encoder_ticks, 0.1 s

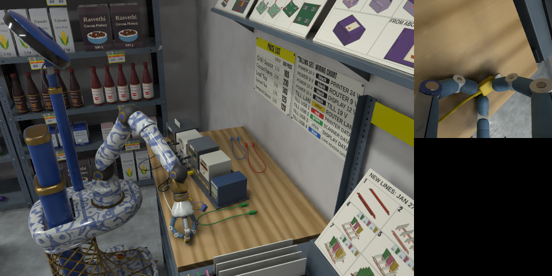R joints 31 26 -32 105 -8 33 109, 280 -480 857, -9 -44 -90, -94 -27 22, 22, tips 0 -17 133, 21 11 133, -14 8 133. Torso joints 398. Base. Camera -40 -1381 1790, 37 80 -46, 90 -43 -2
2405,2349,1684,3241,1960,2422,3288,22,0,-17,133,21,11,133,-14,8,133,398,0,0,2048

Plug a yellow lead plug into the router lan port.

2335,2351,1626,3278,1909,2375,3361,16,0,-14,133,20,11,133,-9,5,133,398,0,0,2048
